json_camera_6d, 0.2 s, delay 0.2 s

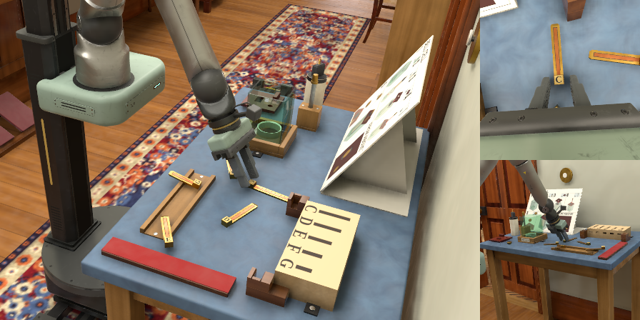R 19 39 1179, 37 88 28, -49 45 -75, 32. Camera 1493, 7 -84 -54
{"arm": {"position": [0.019, 0.039, 1.179], "rotation": [0.785, -0.140, -0.603, -0.493, 0.449, -0.745], "gripper": 0.032}}

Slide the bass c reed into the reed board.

{"arm": {"position": [0.019, 0.043, 1.183], "rotation": [0.785, -0.141, -0.603, -0.492, 0.449, -0.746], "gripper": 0.032}}
